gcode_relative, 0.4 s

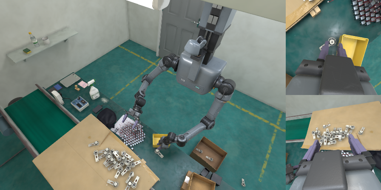R 610 -233 350, 85 8 -52, 10 -100 0, 94. L 520 29 120, 25 -33 -91, -80 -60 0, 30. Base. Camera 1040 260 1502, -50 -40 -77, -63 78 0

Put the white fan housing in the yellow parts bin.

T2 G91 G1 X4.4 Y-5.8 Z-25.6
